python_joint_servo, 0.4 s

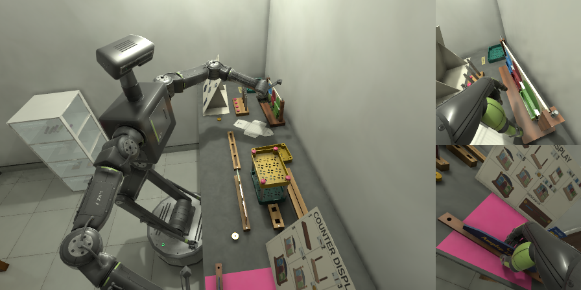R joints 26 82 -52 73 120 -33 -46, 427 -572 37, 0 0 -100, 98 22 0, 21, tips 15 29 125, 21 65 125, 4 64 125, -12 64 122, -27 67 109. L joints 83 55 -98 72 51 -83 139, 571 516 130, 37 5 -93, 29 -95 6, 62, tips 15 6 124, 15 -99 125, 6 -44 74, -10 -40 66, -21 -39 59. Torso joints 453. Base. Camera 514 -681 925, -18 70 -69, 98 17 -8
right.servo_j([0.447, 1.439, -0.901, 1.268, 2.089, -0.568, -0.796])
right.gripper.move(0.021)
right.move_thumb(0.015, 0.029, 0.125)
right.move_index(0.021, 0.065, 0.125)
right.move_middle(0.004, 0.064, 0.125)
right.move_ring(-0.012, 0.064, 0.122)
right.move_little(-0.027, 0.067, 0.109)
left.servo_j([1.446, 0.954, -1.702, 1.250, 0.895, -1.450, 2.434])
left.gripper.move(0.062)
left.move_thumb(0.015, 0.006, 0.124)
left.move_index(0.015, -0.099, 0.125)
left.move_middle(0.006, -0.044, 0.074)
left.move_ring(-0.010, -0.040, 0.066)
left.move_little(-0.021, -0.039, 0.059)
torso.move(0.453)
base.move(0.000, 0.000, 0.000)

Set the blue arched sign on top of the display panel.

right.servo_j([0.447, 1.440, -0.901, 1.269, 2.088, -0.567, -0.795])
right.gripper.move(0.008)
right.move_thumb(0.015, 0.036, 0.124)
right.move_index(0.021, 0.059, 0.125)
right.move_middle(0.004, 0.056, 0.125)
right.move_ring(-0.012, 0.056, 0.122)
right.move_little(-0.028, 0.059, 0.109)
left.move_little(-0.021, -0.040, 0.059)
